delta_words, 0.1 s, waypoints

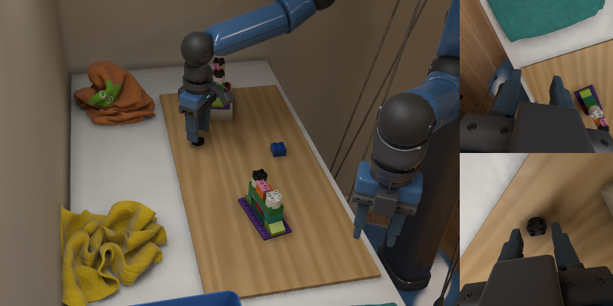R -50 780 1104, 0 100 1, 46 -1 89, 43. L 260 643 638, 0 100 0, -96 0 30, 43. Base. Camera 825, 2 61 79, 100 -4 0

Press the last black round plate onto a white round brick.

R down 11 near 1 tipaway 0 L left 1 up 1 tipaway 0 B500500500
